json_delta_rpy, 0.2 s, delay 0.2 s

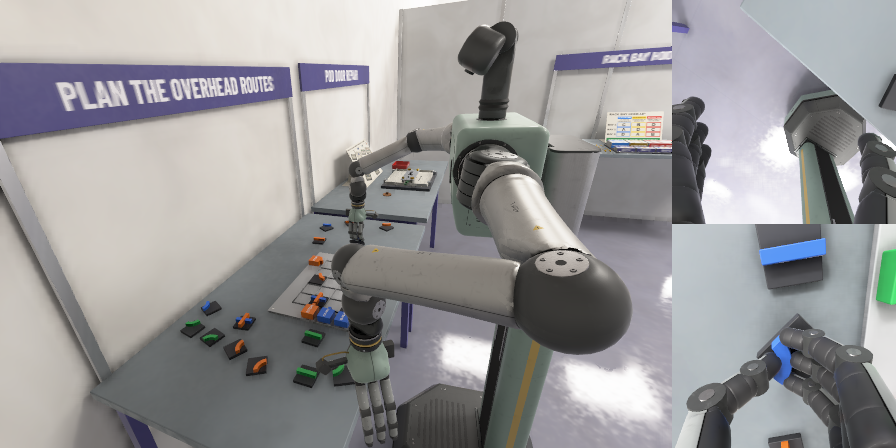R 493 -397 882, 1 5 -100, 13 99 5, 6, tips 0 -11 144, 23 6 146, 0 13 146, -23 5 146. L 276 461 963, -3 5 -100, 48 -88 -6, 126, tips 0 76 145, 23 -74 147, 0 -74 147, -23 -74 147. Base. Camera 182 893 1550, 28 -87 -41, -96 -28 -6

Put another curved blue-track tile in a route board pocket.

{"right": {"position": {"x": 0.0, "y": 49.9, "z": 2.1}, "rotation": {"roll": -0.4, "pitch": 0.1, "yaw": 15.7}, "grip": 0.00}, "left": {"position": {"x": 0.3, "y": 0.3, "z": -0.2}}}
